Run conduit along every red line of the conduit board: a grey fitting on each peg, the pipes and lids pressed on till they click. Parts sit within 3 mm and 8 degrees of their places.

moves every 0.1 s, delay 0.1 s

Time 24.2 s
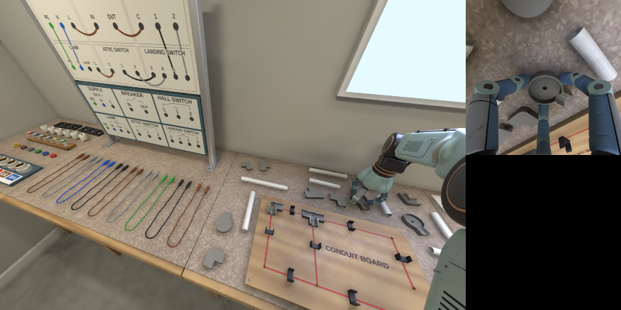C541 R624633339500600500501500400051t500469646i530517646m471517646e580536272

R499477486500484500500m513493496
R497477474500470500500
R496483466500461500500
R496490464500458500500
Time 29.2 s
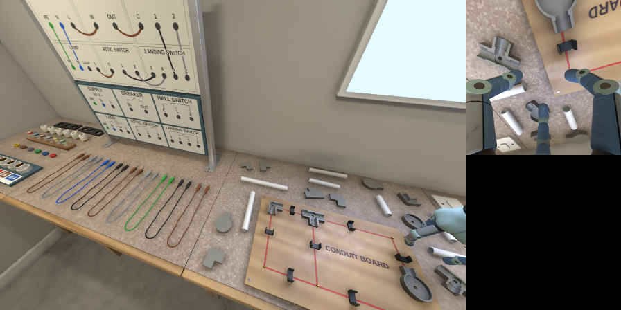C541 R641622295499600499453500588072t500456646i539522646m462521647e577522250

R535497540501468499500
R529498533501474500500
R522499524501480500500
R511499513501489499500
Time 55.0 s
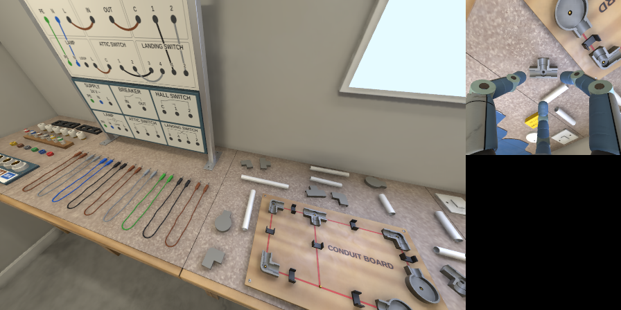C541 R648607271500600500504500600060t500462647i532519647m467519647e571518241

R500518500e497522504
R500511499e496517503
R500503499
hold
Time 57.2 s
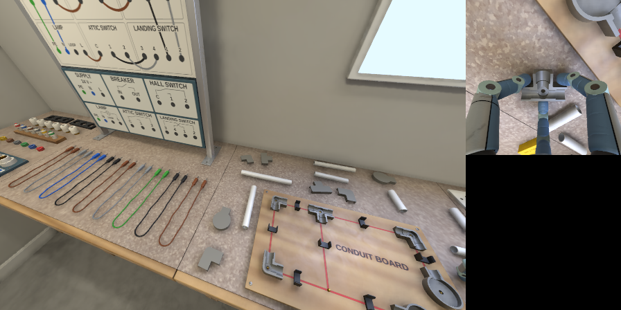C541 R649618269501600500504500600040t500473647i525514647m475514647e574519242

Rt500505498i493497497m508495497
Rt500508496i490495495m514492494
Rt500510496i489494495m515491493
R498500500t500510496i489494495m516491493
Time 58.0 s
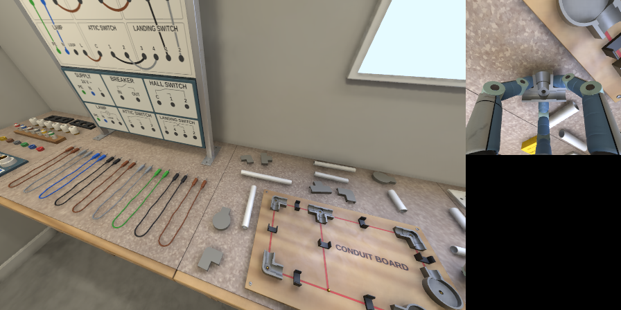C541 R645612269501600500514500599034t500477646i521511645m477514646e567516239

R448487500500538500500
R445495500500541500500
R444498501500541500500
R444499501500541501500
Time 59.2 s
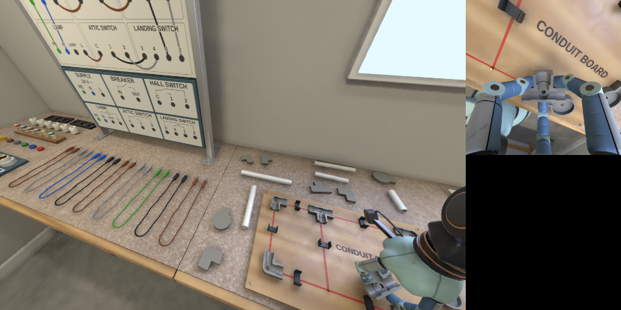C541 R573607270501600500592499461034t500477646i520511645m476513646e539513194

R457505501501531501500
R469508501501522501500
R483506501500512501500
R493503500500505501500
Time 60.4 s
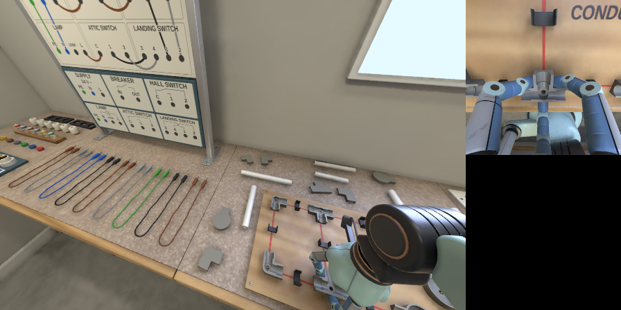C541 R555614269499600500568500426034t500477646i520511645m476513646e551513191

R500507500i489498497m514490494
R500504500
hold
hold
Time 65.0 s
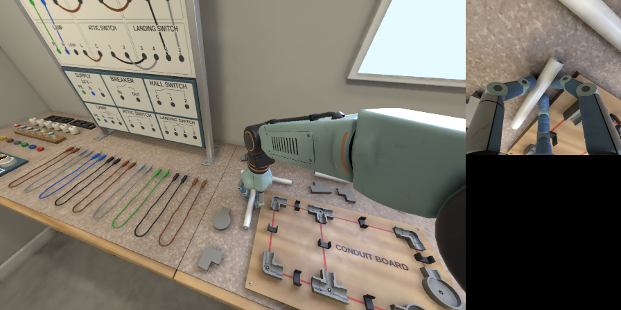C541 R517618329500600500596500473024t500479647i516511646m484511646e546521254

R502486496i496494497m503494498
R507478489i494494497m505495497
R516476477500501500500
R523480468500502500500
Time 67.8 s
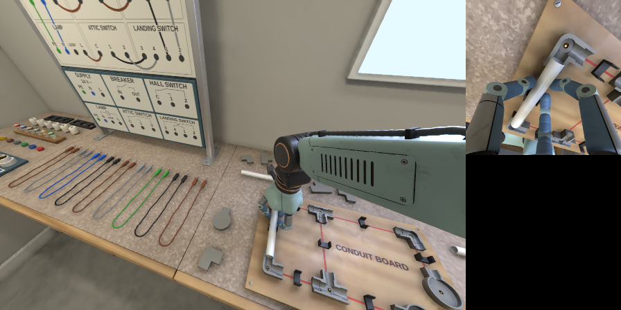C541 R532612308500600498595500470025t500477647i515512645m485512645e554513232

R487486488501500500500i504501501m497501501
R478499480i504501501m496500501
R484507485501500500500i504500501m496500501
R494510495i504500501m496500501
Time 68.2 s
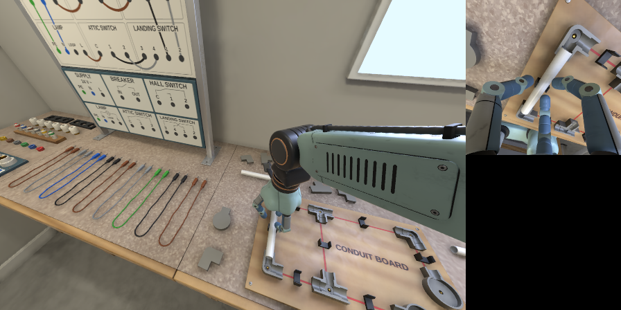C541 R526608303500600500595500470032t500475647i519513646m481513646e556512228

R499511500
R500513500m498500501
R500516500
R499519500i503501503m497501503
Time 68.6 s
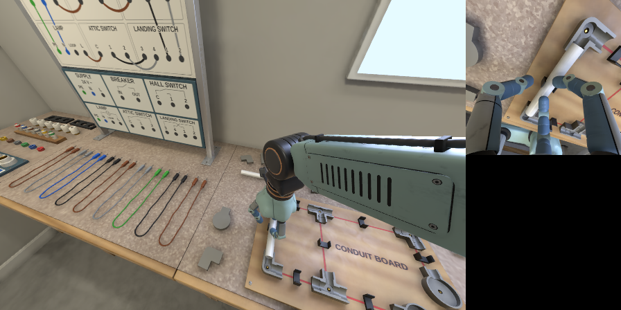C540 R525610303500600501595500469033t500474647i521512644m479512644e555512229

R499519500
Ri503502504m497502505
Ri503503505
Ri504503505m496503506
R499518501
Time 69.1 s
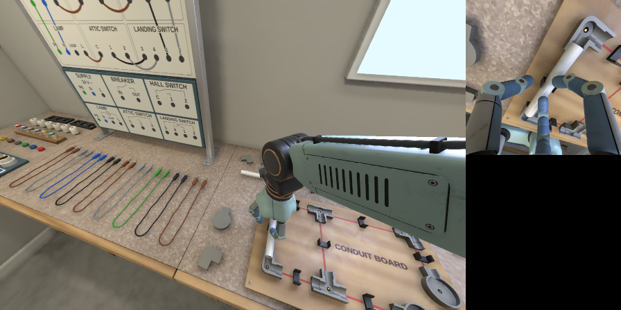C540 R525610303501600501595499469033t500474647i521511644m479512644e555512229

R499512501i504504506m495503507
R499506501i505504506
R499501500i506504505m494504506
R500497502500498501500i506504504m493503504
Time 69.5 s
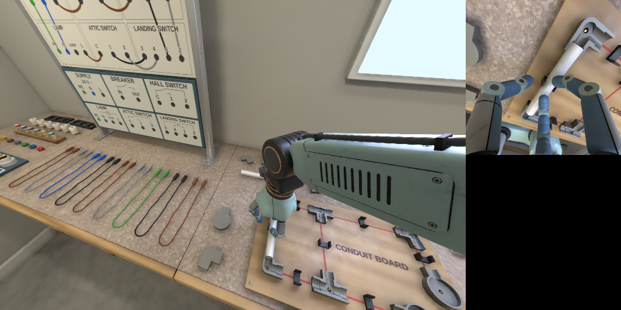C541 R525609302501600500595499469033t500474647i520512647m480513647e555512229

R500497511500491501500i506504502m492503503
R500498523500482501500i502501500m494502501
R500498536500471500500i498498497m501499497
R500498545500463500500i497497497m504498496
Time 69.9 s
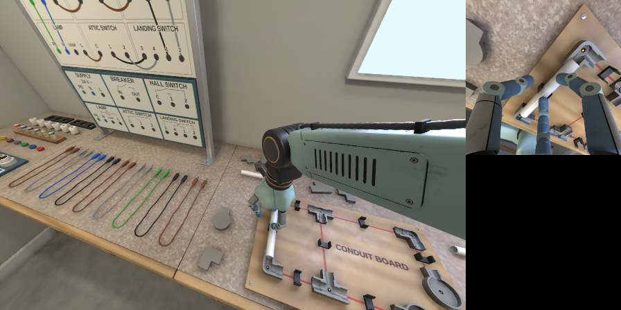C541 R525607312500600500600500496041t500475647i525515649m473515650e553514235

R501498550500460500500
R501498552500458500500
R500499551500458500500
R500499551501458500500
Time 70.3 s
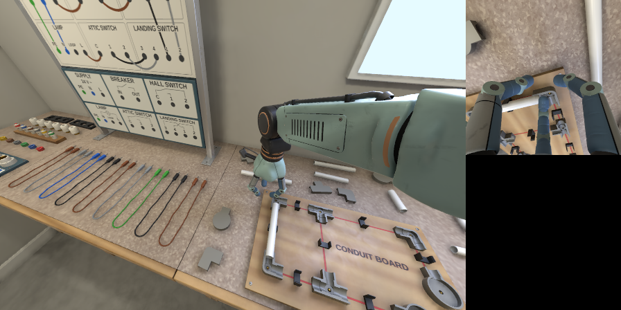C541 R525606334500600499583500555036t500475647i523513647m478513647e548520254

R500498550501459501500
R500498547500461500500
R500499539500467500500
R500500529501476500500
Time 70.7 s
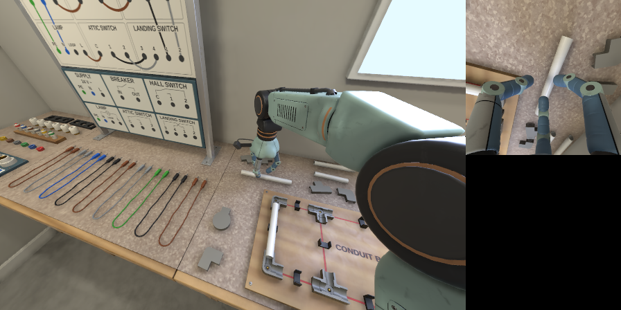C541 R525606354500600499540501591036t500475647i523513647m478513647e544531270

R500499515501487500500
hold
R500500500
hold
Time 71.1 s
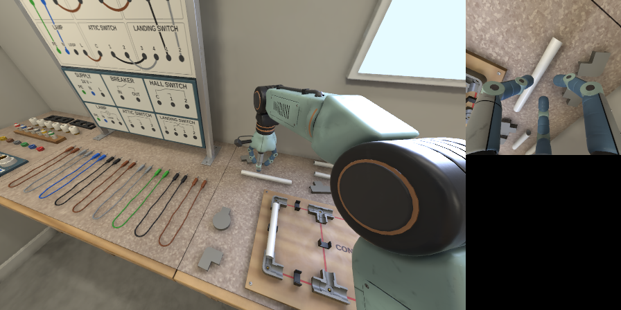C541 R525605358500600500529500596036t500475647i523513647m478513647e543534273

R500502500t500494500i504503500m495502500
R499509499i505503500m495503500
R499518498500499500500
R499524498t500498500
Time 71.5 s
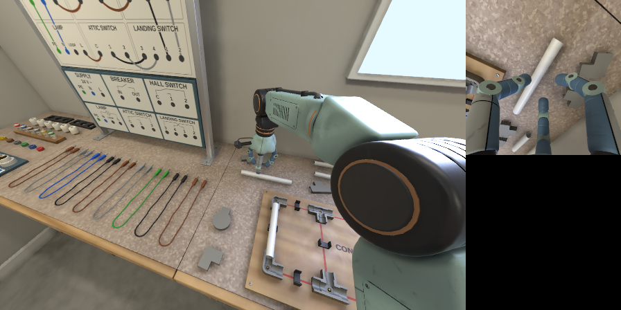C541 R525610357500600500529500596046t500469647i527516647m473516647e543534273

R499526499
R499521499
R499513500
R500506500
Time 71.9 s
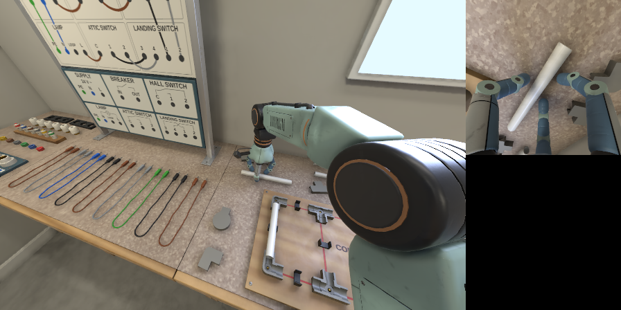C541 R524618357500600500529500596048t500468647i527516647m473516647e543535275

hold
R500502499500500500500i501500500
R500502500
Rt500506500i495497500m505496500
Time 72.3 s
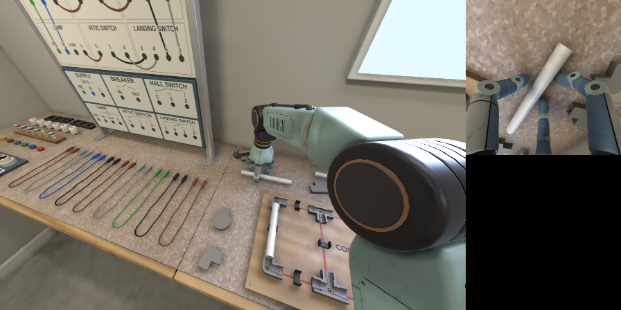C541 R524618357500600501529500596048t500469647i527516646m473516647e543535274

Rt500512500i490494500m510493500
Rt500513500i490494500m510494500
Rt500511500i490494500m510494500
Rt500503498i497498498m504498498
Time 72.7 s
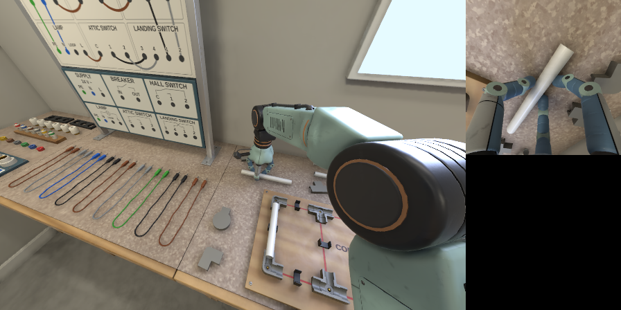C541 R524618357500600500529500596028t500479648i519511647m481511647e543535275

Rt500505497i494496496m506496496
R501501500t500507496i494495495m506495495
R505492496t500508497i494495497m506494497
R512483491t500509497m504495498
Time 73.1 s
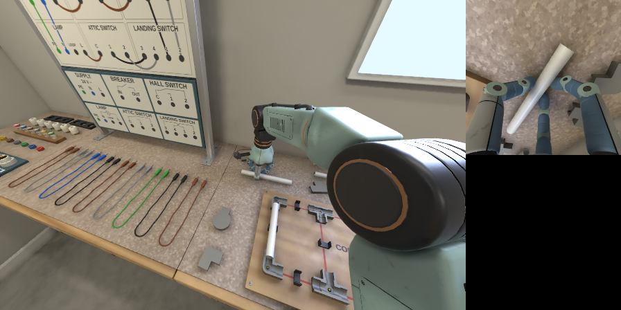C541 R525617356500600500529500596023t500479646i516510645m485510645e544534273

R525481482t500508497i495496498m506495497
R537486473
R543491468
R544494467
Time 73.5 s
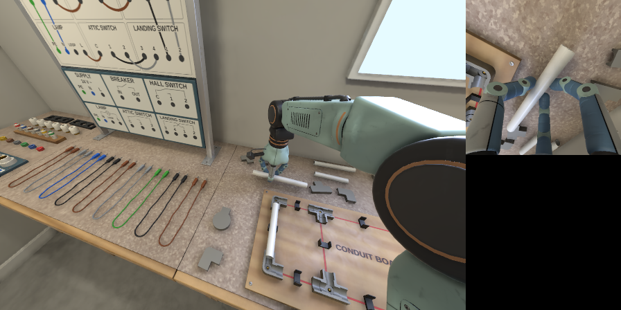C541 R540611346500600501529499596022t500479646i515511645m486510645e550525262

R543496468499501500500
R544497468i496495498m503495498
R545497467
R544497467
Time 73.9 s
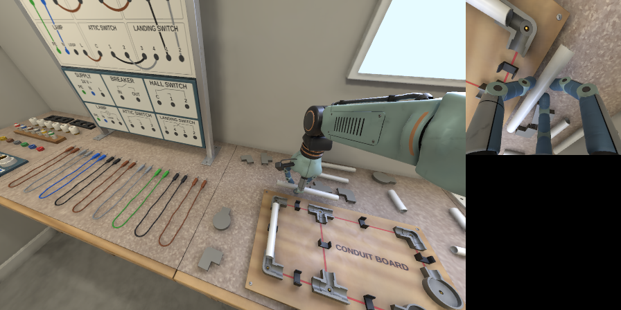C541 R560609332499600501530500595021t500479646i514510645m486510645e555518249

R544497467
R544497468i497494498
R543496468
R541497470499501499500
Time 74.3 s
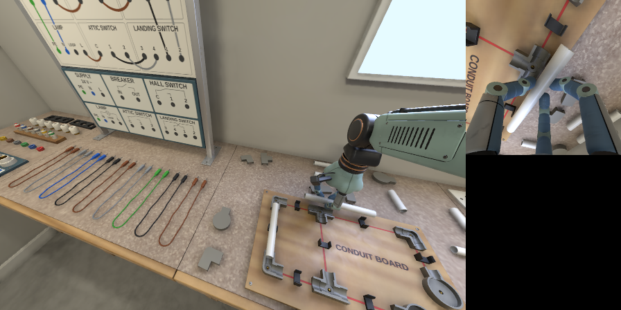C541 R579608317499600501530499595021t500479646i515510645m486510645e555515239

R534498475
R526498482
R514498491
hold
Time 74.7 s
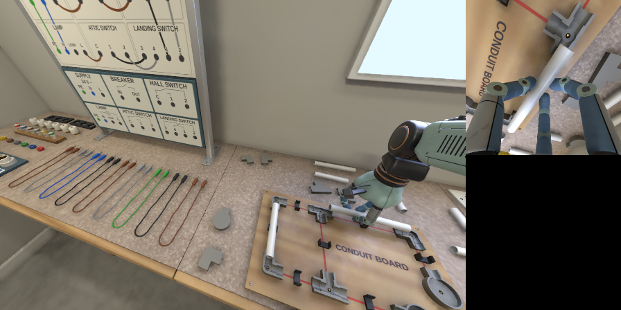C541 R590607309500600500531500595021t500479646i515510645m486510645e555514235

R500500500i497494498m502494499
hold
R500501500
R500506501500499498500
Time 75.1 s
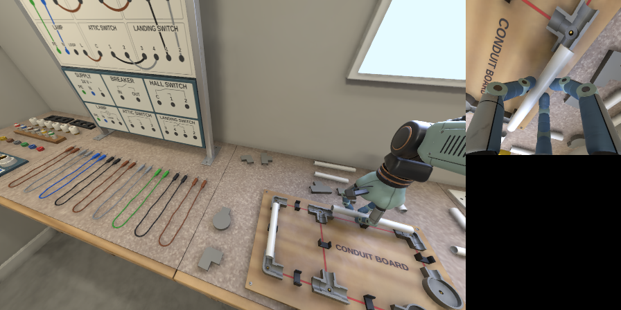C541 R591607309500600500531500595022t500479647i514510645m486510645e555514236

R499510501499498497500
R499512501
R500512501
R500510500
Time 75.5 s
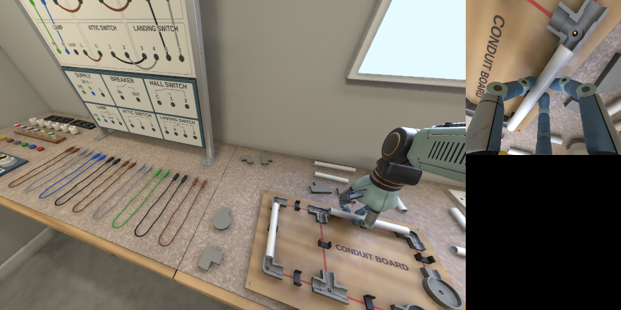C541 R590612309503600499529500596022t500479647i514510645m486510645e556514237

R500508500
R500505499
hold
hold
R500501500t500504499i499497499m501497499
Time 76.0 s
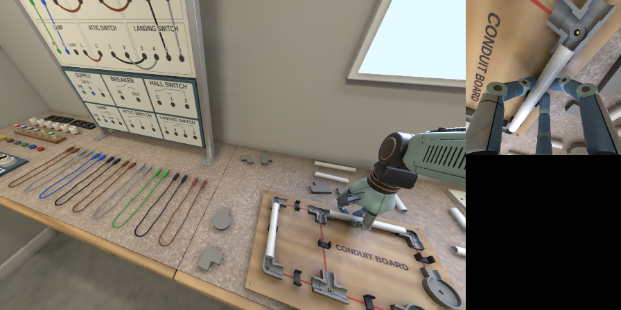C541 R591614309503600499529500596021t500479646i515510645m486510645e556514238

R500499500t500500501i499500500m500499500
R500497499t500498500i502501500m498501500
R500494499t500496499i504502500m496502500
R500485500
R502479498t500498500
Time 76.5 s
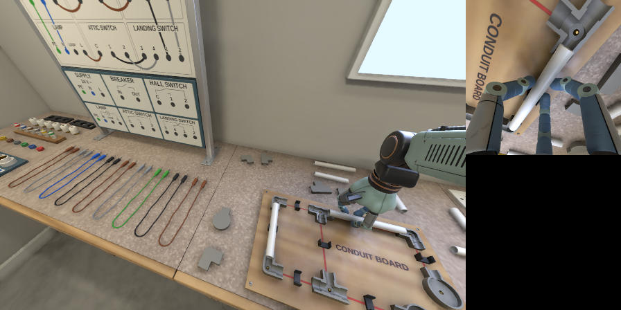C541 R590612309503600499529500596027t500476646i517512645m484512645e555514236

R512487487500500501500m497501500
R521499478501501503500i503500501m496501501
R516507483i503501501m496500501
R506510494m497500501
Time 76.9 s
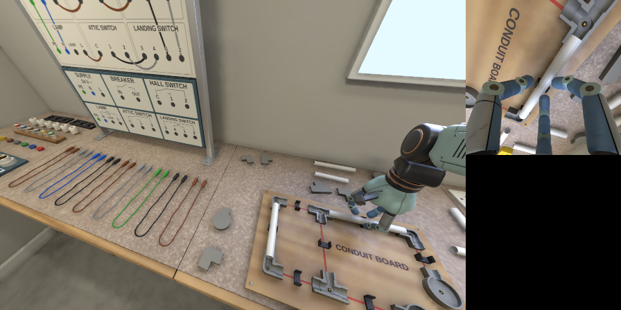C541 R596608303500600500530500595032t500475647i519512645m481513646e554513234

R501512500t500499500i502501501m498500501
R499513499
R499517499i502501502m498502502
R499520499i503502503m497502503
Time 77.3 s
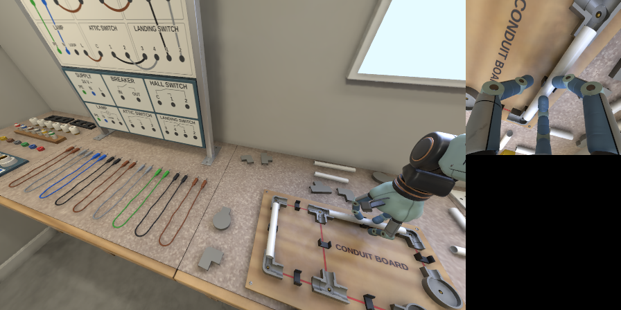C541 R597610303501600502530498595033t500474647i520512644m479512644e554513234

R499520499
Ri504503505
Ri505504506m496504505
Ri506504506m496504506
R499518498i507505507m496505506
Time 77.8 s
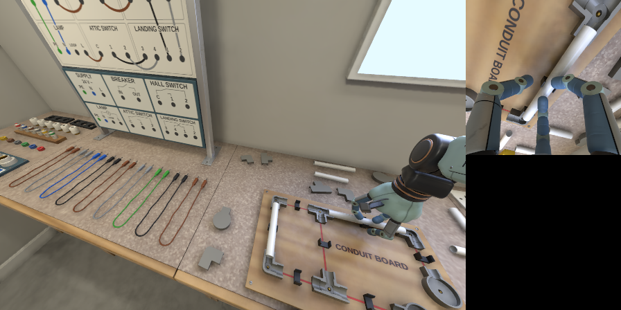C540 R597610304502600503530497595032t500474647i519511643m479511644e554513234

R499512499i508506507m495505506
R499506499i509506507m495505506
R500501500i510506506m494505505
R501497501498498501500i512505505m493505504
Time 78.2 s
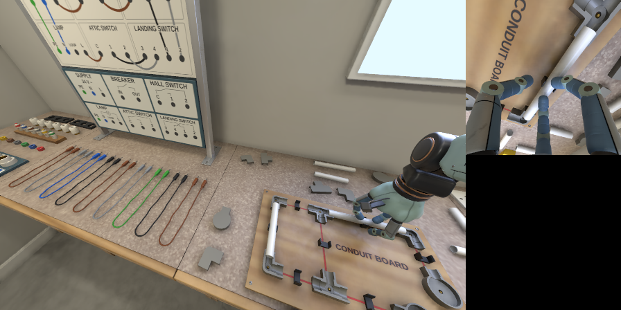C541 R597609303501600502530498595032t500474647i518512647m480513647e554513233

R508497505498490501500i511505503
R517498509499480500500i508503501m498501500
R527499514500470500500i502501499m503497497
R533498517500462500500i495497497
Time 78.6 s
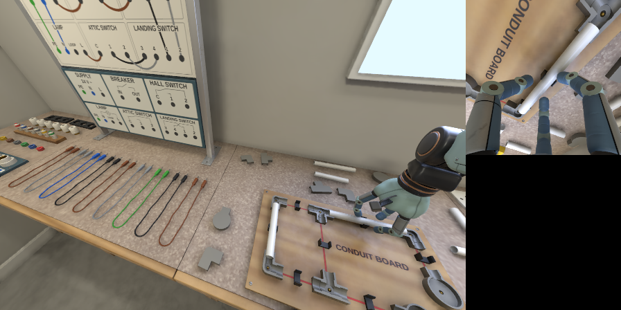C541 R602607305500600500508500600045t500474647i530517650m474516650e557515239

R536498519499458500500i493496496
R537498519499457500500m501499499
R538498520500456500500
R538498520501456500500
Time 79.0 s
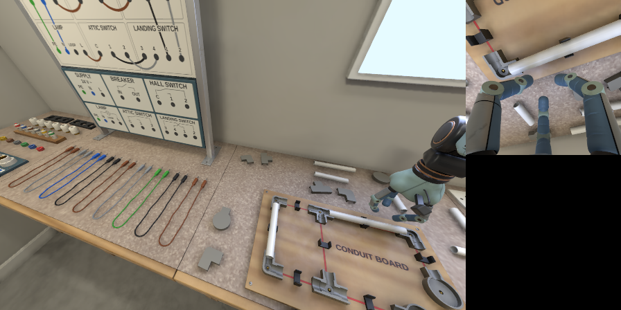C541 R618607313499600499448500585037t500474647i523513647m477513647e567520250

R538498519501457500500
R536499518500459499500
R529499515500465499500
R521499511500474500500
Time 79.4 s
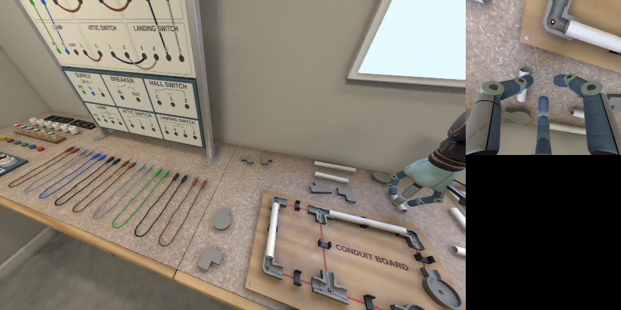C541 R634606322500600500408500538037t500474647i523513646m477513647e578528259

R511499506501486500500
R504500502
R500500500
R499500500500500499500
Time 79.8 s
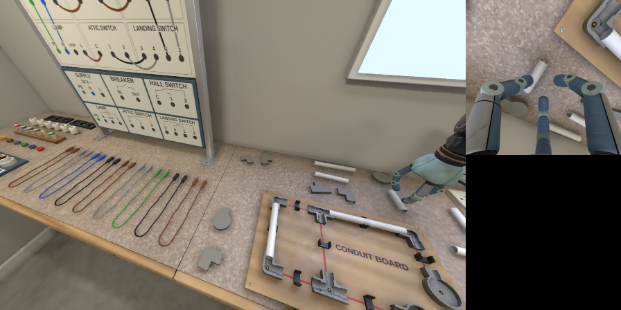C541 R639605324500600500402500521037t500474647i523513646m477513647e580530260

hold
hold
R502509500t500494500i505503500m495503500
R503519500500501500500
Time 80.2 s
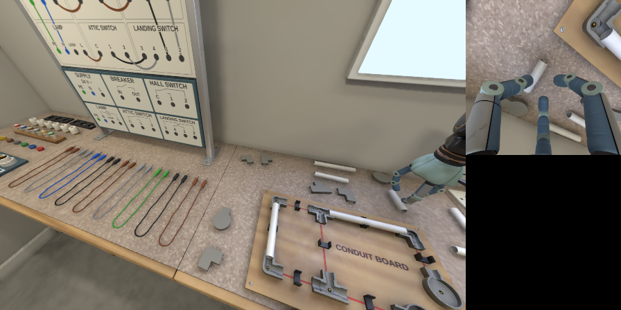C541 R638606324500600500402500521037t500474647i523513646m477513647e580530260

R503525500
R502526500
R501521500
R500513500
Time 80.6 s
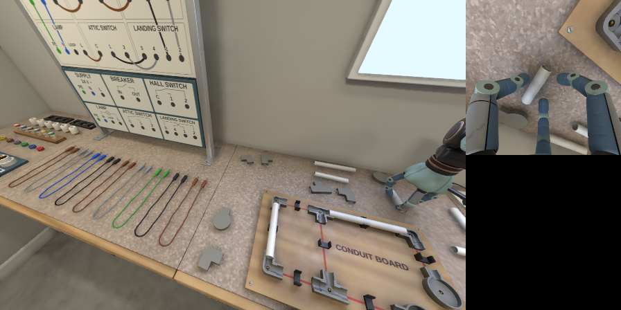C541 R640617324500600500402500522048t500468647i528516646m473516647e582532262

R500506500
hold
hold
Rt500512500i490494500m510494500
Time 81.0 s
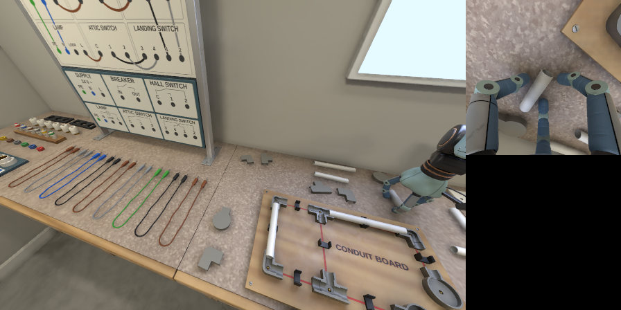C541 R640618324500600501402500522048t500468647i528516646m473516646e582532262

hold
Rt500512500i490494500m511494500
Rt500502499i498499499m502499499
Rt500504498i495497498m505497498
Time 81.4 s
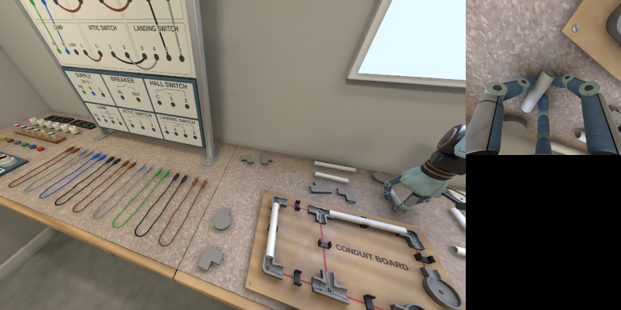C541 R640618324500600501402500522029t500478647i520511647m481512647e582532262

Rt500507497i492495496m508495496
R499495499499500501500t500507497
R499484497t500507497m505495497
R496474489501501503500t500508497i498495499m502495499
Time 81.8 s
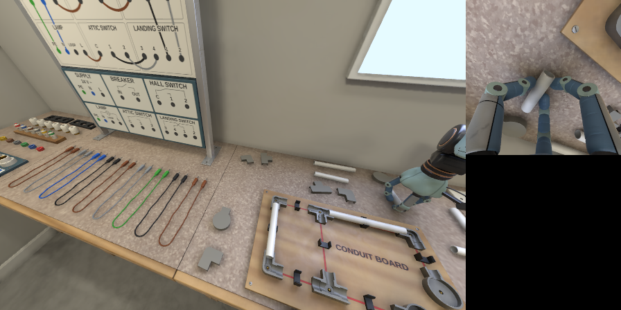C541 R639617324500600500402500522022t500479646i514510644m486511645e582531262

R490468477503502507500i500495499m500495499
R485473465503502512500
R482483456504502515500
R481493452504502516500
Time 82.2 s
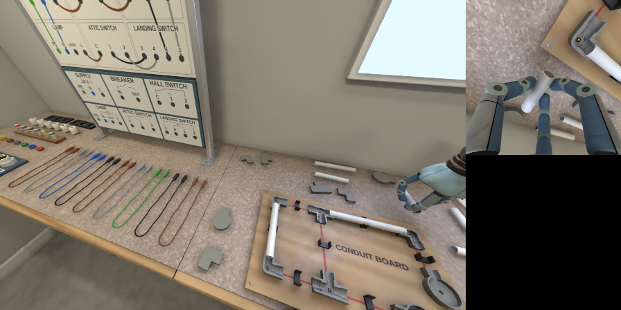C541 R634605312487599504404486524022t500479646i514510645m486510645e577524252

R479497451504502516500i501494499m500494499
R479499452503503516500
R480500452503503517500
R483504458503502515500
